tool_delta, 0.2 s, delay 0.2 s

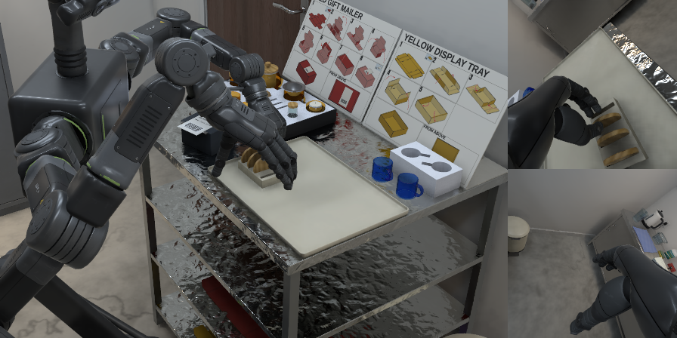R 0 621 976, 0 100 0, 99 0 -13, 96, tips 15 -12 123, 21 106 124, 4 106 125, -13 107 122, -28 104 102. L 28 955 1599, 0 100 0, -54 0 84, 13, tips 15 -33 124, 24 -61 126, 7 -61 125, -10 -40 66, -21 -39 59. Base. Camera 1036, 0 53 85, 100 0 0

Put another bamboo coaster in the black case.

R500500500 L501501510500500500491t500495500i500507499m500504500r500500500l500500500 B500500500
